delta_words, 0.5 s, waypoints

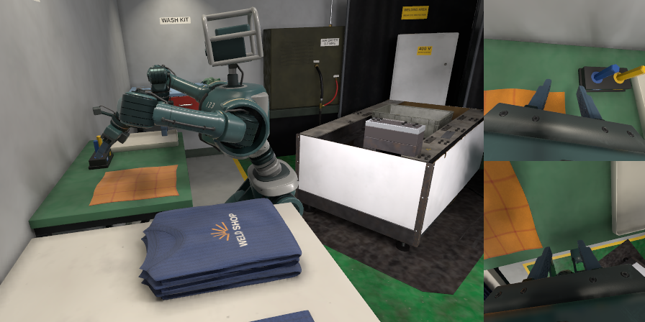R -313 337 1213, -1 100 2, -18 -3 98, 50. L -511 372 1081, -63 78 0, -1 0 100, 50. Base. Camera 455, -1 36 93, 100 4 0

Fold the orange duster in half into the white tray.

R right 26 down 39 near 108 tipaway 0 L right 22 down 42 near 106 tipaway 2 ccw 7 tipright 29
